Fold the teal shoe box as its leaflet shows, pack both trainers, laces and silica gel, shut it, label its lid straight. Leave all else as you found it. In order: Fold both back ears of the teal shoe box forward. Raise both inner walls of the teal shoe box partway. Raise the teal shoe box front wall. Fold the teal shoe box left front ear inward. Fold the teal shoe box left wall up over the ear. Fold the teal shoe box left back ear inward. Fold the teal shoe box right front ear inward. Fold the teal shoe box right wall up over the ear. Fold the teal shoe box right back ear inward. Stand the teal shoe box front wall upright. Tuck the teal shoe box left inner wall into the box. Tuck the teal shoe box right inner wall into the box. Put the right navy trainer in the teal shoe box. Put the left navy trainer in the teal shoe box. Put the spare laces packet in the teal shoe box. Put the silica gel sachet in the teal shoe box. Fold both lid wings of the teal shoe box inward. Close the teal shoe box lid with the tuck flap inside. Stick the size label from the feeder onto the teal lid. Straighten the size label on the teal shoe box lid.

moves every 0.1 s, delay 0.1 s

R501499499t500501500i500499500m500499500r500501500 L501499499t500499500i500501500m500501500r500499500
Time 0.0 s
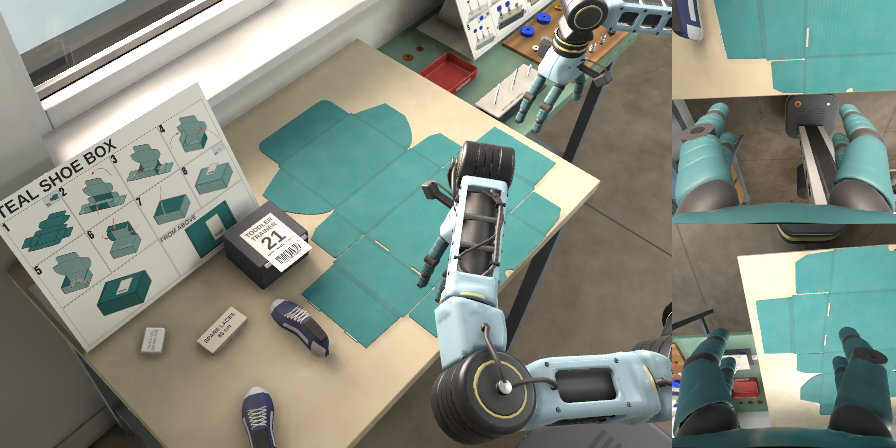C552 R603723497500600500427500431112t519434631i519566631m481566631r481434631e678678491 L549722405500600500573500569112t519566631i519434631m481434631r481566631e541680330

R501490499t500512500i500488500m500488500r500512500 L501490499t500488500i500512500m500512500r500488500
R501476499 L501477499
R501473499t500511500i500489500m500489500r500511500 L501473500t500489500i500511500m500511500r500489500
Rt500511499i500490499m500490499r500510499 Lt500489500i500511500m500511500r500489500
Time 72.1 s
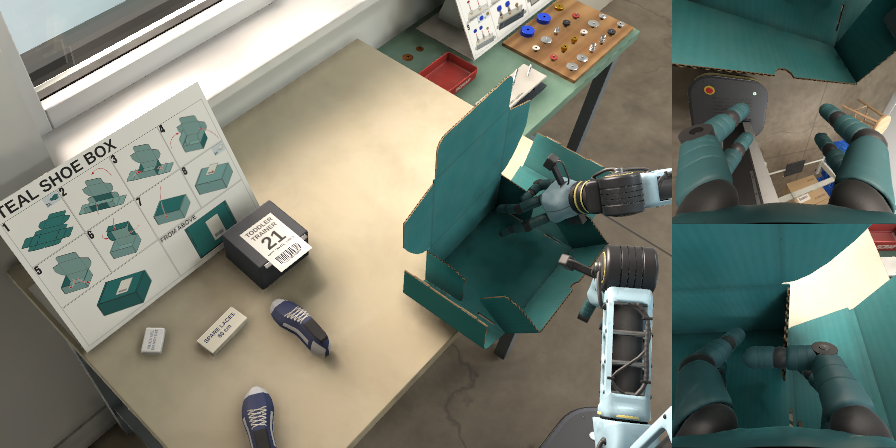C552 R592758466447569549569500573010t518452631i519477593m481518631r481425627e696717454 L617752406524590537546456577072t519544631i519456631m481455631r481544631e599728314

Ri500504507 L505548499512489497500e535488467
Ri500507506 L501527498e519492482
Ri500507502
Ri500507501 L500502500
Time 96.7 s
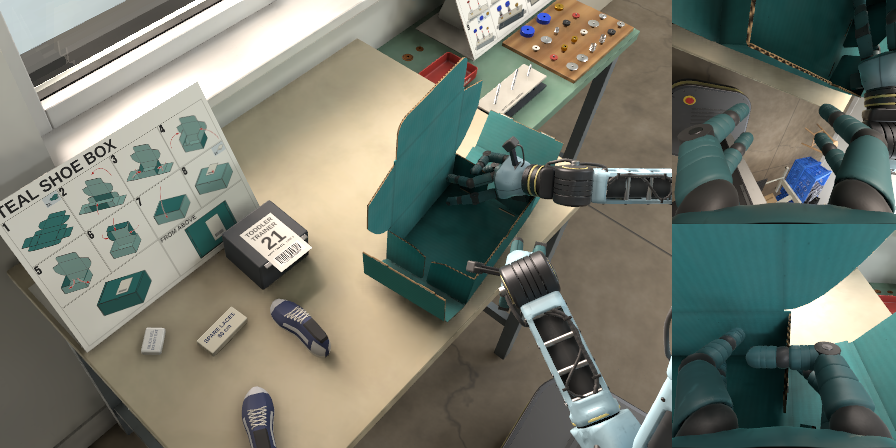C552 R567756485427542554559499581013t518451631i519480593m481517631r481425627e684728455 L579748415522580556521440577072t519544631i519456631m481456631r481544631e601725319

L452479465504498499500
L449480469506497500500
L447482472508496501500
L445485476510495502500
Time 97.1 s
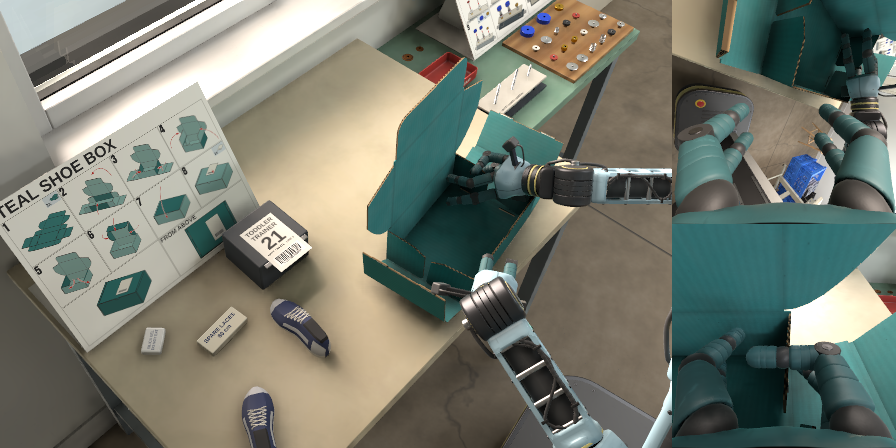C552 R567756485427542554559499581013t518451631i519480594m481517631r481425627e684728455 L563740402522576561519435574072t519544631i519456631m481456631r481544631e596722313

L443488479513493503500
L441495484516491505500
L440502488519490506500
L442514496521490510500
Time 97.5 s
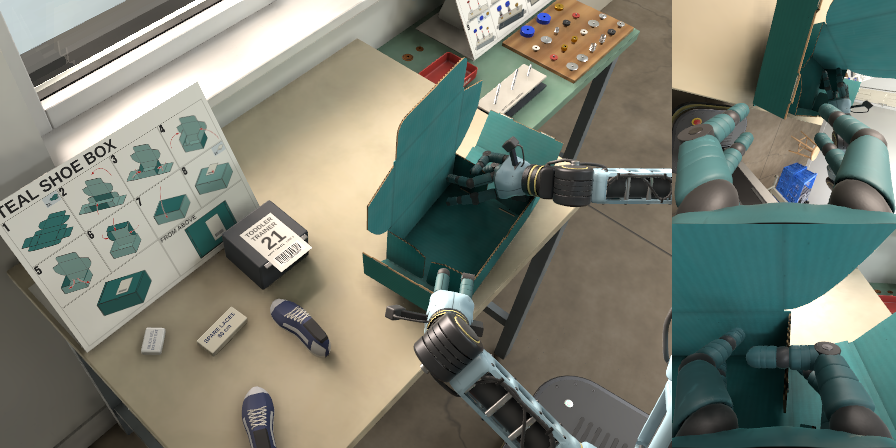C552 R567756485427542554559499581013t518451631i519481594m481517631r481425627e684728455 L543736394516567573516425565072t519544631i519456631m481456631r481544631e594721312

L446524504521490513500
L455535514516492519500
L465539521510493521500
L479529518505495516500
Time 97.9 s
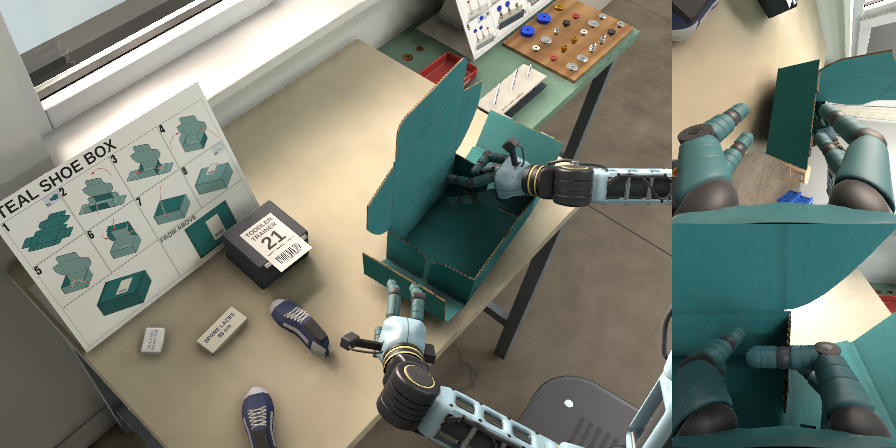C552 R567756485427542554559499581013t518451631i519481594m481517631r481425627e684728455 L523742395500547588522414546072t519544631i519456631m481456631r481544631e594724319

L491515510502497509500
hold
hold
hold
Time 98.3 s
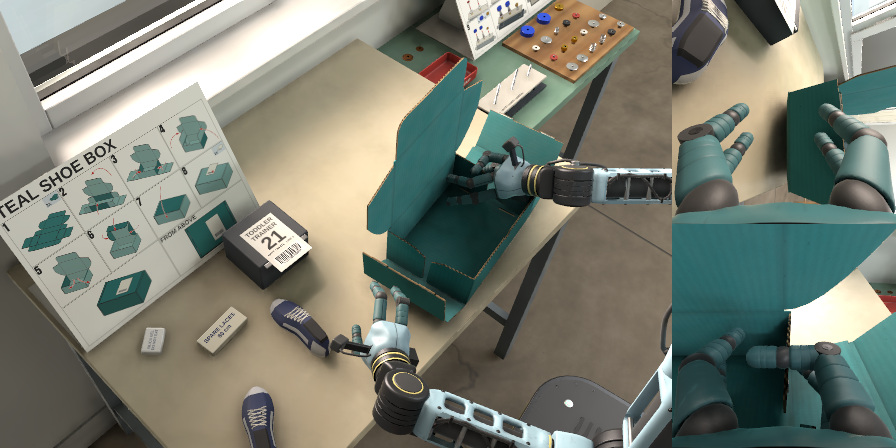C552 R567756485427542554559499581013t518451631i519481594m481517631r481425627e684728455 L517750399490543590532416543072t519544631i519456631m481456631r481544631e595726324

hold
hold
L500500502
hold
hold
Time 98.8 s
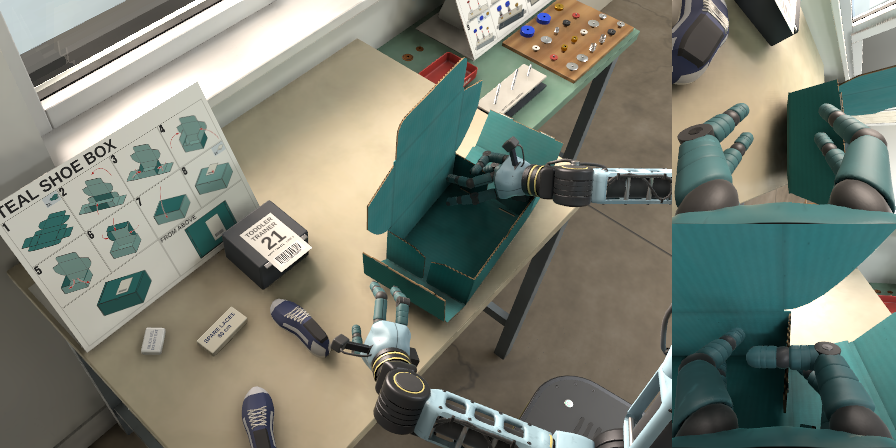C552 R567756485427542554559499581013t518451631i519481594m481517631r481425627e684728455 L517750399489543590532416544072t519544631i519456631m481456631r481544631e595726324

hold
L509499512
L518499523
L525495531
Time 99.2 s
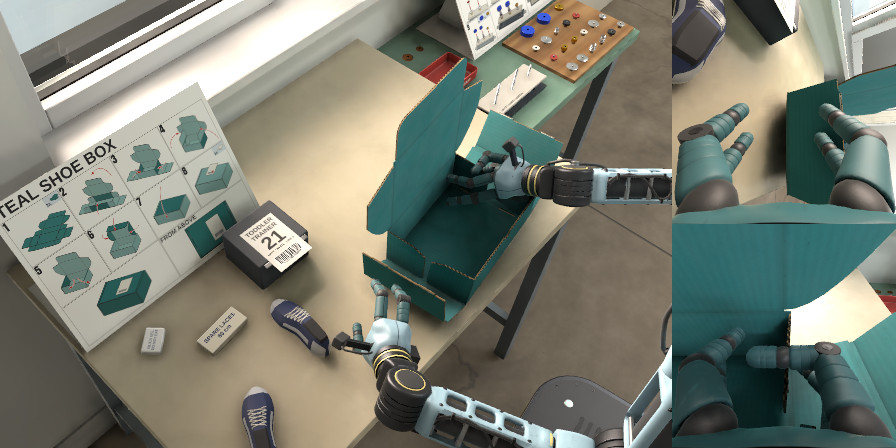C552 R567756485427542554559499581013t518451631i519481594m481517631r481425627e684728455 L519750401489543590532416544072t519544631i519456631m481456631r481544631e596726325

L526491533
L526491534
L526494535
L526499535499500501500
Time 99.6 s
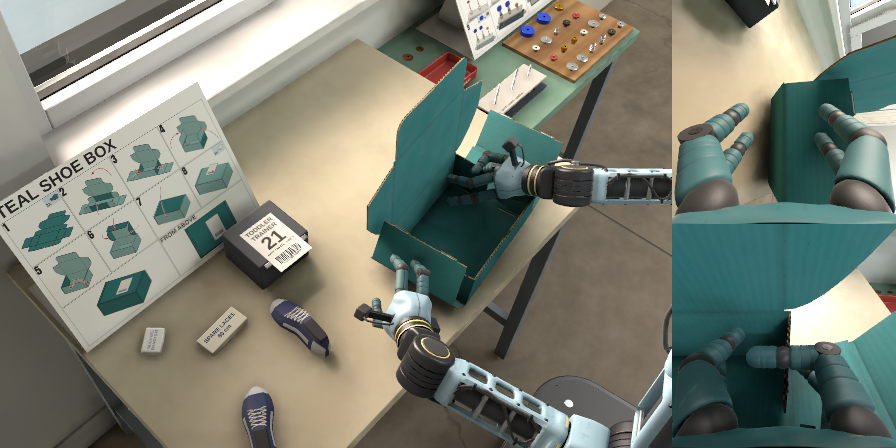C552 R567756485427542554559499581013t518451631i519481594m481517631r481425627e684728455 L527747413489543590532416544072t519544631i519456631m481456631r481544631e600728328

L526502534497500502500
L523502531493500505500r500500499
L520499527488500509500
L517497523485500511500
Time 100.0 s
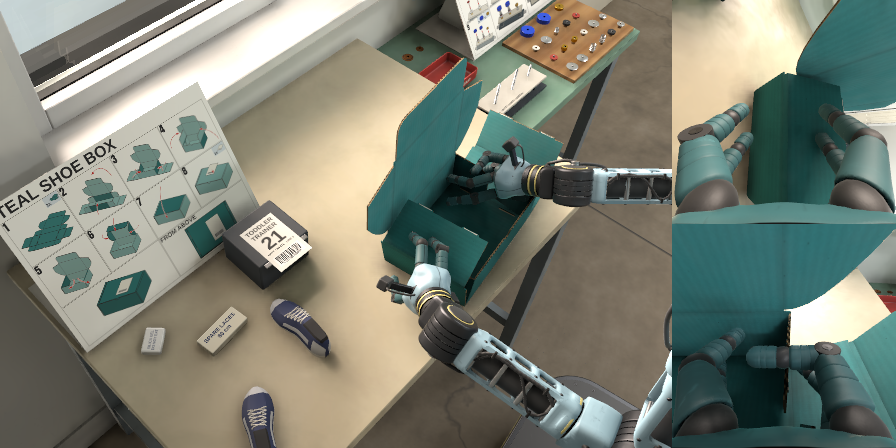C552 R567756485427542554559499581013t518451631i519481594m481517631r481425627e684728455 L536748424488547587535420548072t519544631i519456631m481456631r481545631e604729332

L516497520483500513500
L515498520482500513500
L515498521483500513500r500500501
L511498515488500509500
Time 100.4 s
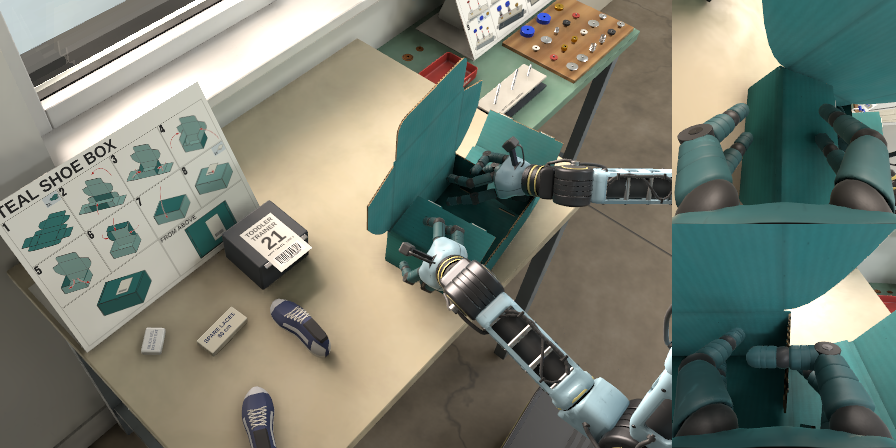C552 R567756485427542554559499580013t518451631i519481594m481517631r481425627e684728455 L541747432479562576546438563072t519544631i519456631m481456631r481545630e605730336

L506499508
hold
hold
hold
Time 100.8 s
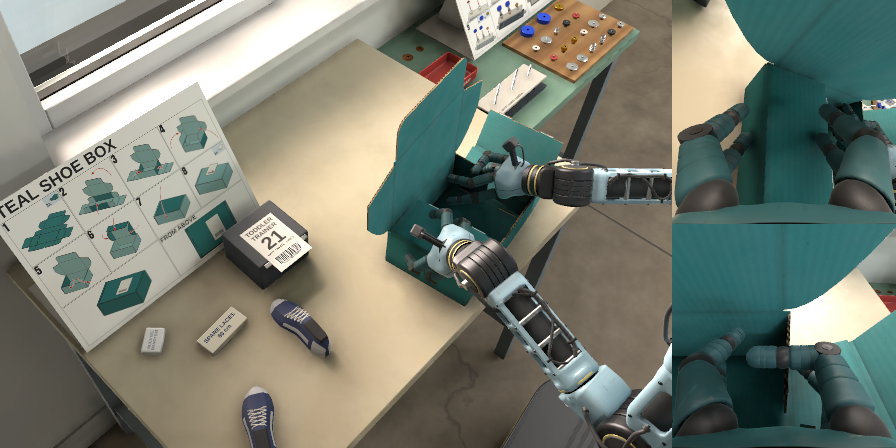C552 R567756485427542554559499580013t518451631i519481594m481517631r481425627e684728455 L543747434476566571549446568072t519544631i519456631m481455631r481545631e605730340

L501504501496500503500t500494500i500506500r500494500
L501507502493500506500t500488500i500512500r500488500
L501510502490500508500t500488500i500512500
L501511501489500507500t500488500i500512500r500502500
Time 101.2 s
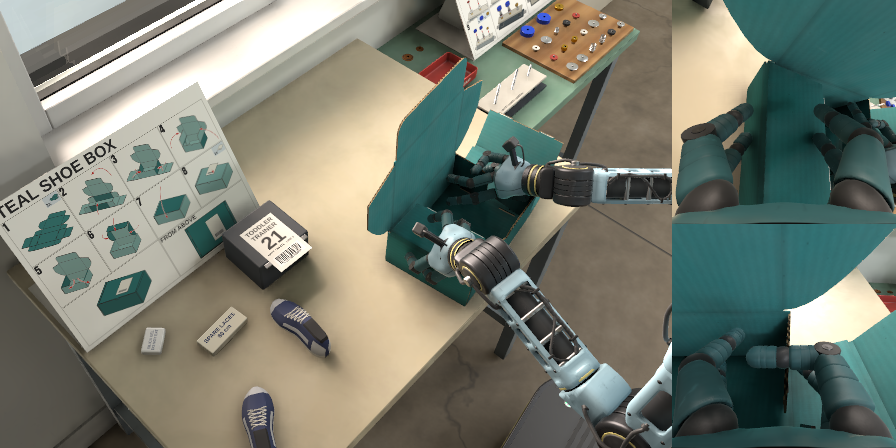C552 R567756485427542554559499581013t518451631i519481594m481517631r481425627e684728455 L543749434473569568552451570058t519536631i519462631m481455631r481540631e605730340

L501511501488501506500t500498499i500504499m500507500r500496499
L500511501487501504500t500499499i500505499m500510500r500492499
L500511502486502504500t500496499i500507499m500514500r500485499
L499512501486502503500i500507499m500511499
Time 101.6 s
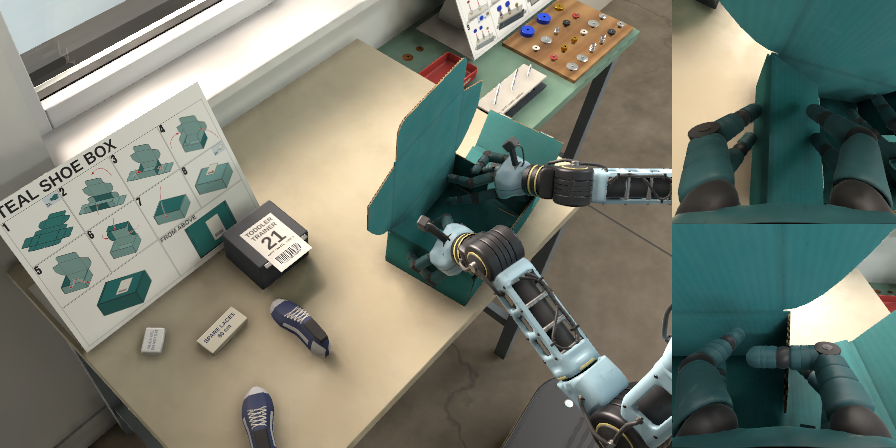C552 R567756485427542554559499580013t518451631i519481594m481517631r481425627e684728455 L543752434469575559555464575045t519531631i519469631m481460631r481539631e604730343

L499512501486502503500i500507499r500490499
L499512501486502503500t500497500i500506499m500507499r500491499
L500512501486501503500t500497500i500507499m500507500r500492499
L500512502485501502500t500492499i500512498m500511499r500488498
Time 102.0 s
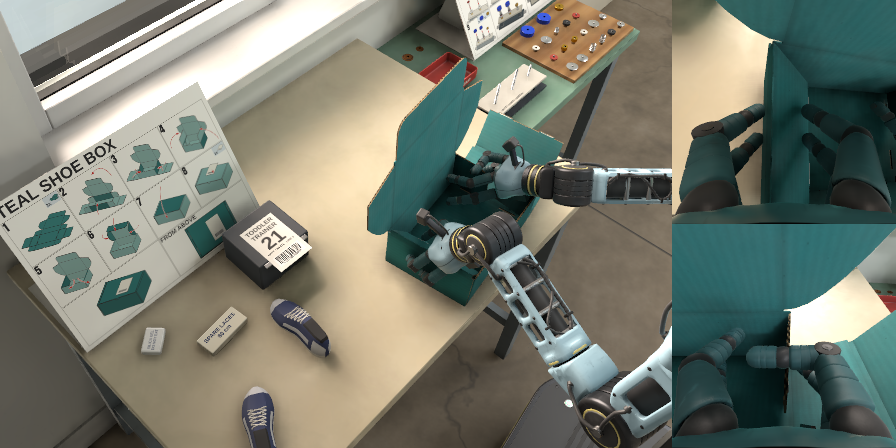C552 R567756485427542554559499581013t518451631i519481594m481517631r481425627e684728455 L542757434467583544558481579035t519525630i519474630m481469630r481528630e601730347

L500512502485501502500t500503501i500498501m500503501r500500501
L500511503486501502500
L501509504489501500500i500496501r500505502
L501507503492500498500i500498501r500503501
